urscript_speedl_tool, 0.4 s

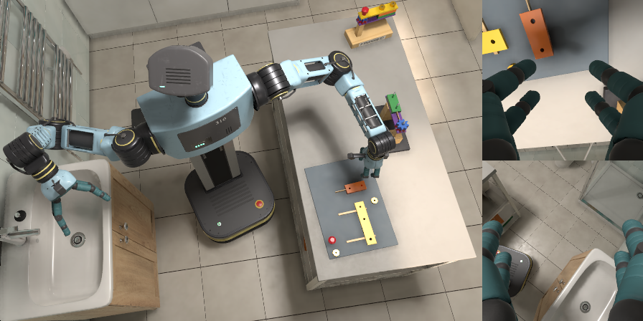R -495 1022 258, 43 73 -52, -69 -10 -72, 112, tips 19 -66 131, 19 66 131, -19 66 131, -19 -66 131. L 369 1452 523, 0 100 1, 0 -1 100, 50, tips 18 33 131, 19 -33 131, -19 -33 131, -19 33 131. Base. Camera 2379, -7 93 36, 100 7 0

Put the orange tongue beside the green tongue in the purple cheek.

speedl(in_tool([0.000, 0.001, 0.001, 0.00, 0.00, 0.00]), a=5) # right
rq_move(0) # right
set_thumb([0.000, 0.000, 0.000]) # right
set_index([0.000, 0.000, 0.000]) # right
set_middle([0.000, 0.000, 0.000]) # right
set_ring([0.000, 0.000, 0.000]) # right
speedl(in_tool([0.047, -0.078, 0.147, 0.01, -0.01, -0.43]), a=5) # left
rq_move(140) # left
set_thumb([0.000, 0.000, 0.000]) # left
set_index([0.000, 0.000, 0.000]) # left
set_middle([0.000, 0.000, 0.000]) # left
set_ring([0.000, 0.000, 0.000]) # left
set_base([0.000, 0.000, 0.000])
